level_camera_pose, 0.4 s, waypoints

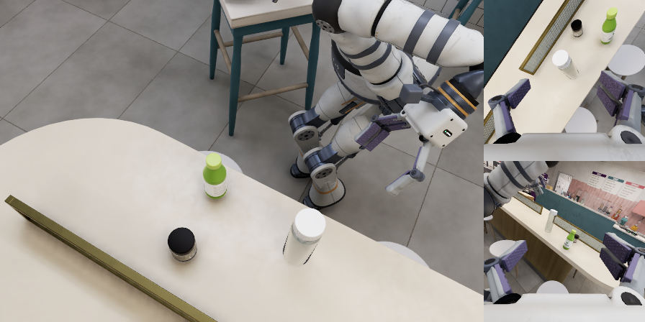R 38 631 836, 5 7 -100, -93 -36 -8, 120. L 246 599 340, -60 73 -34, -13 33 94, 112. Camera 892, 2 87 50, 100 -2 0
R509658459505507400407464492120 L562650335440573466487533594112

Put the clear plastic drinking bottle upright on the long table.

R510658459505507400407464492120 L559685322421560489493509599084
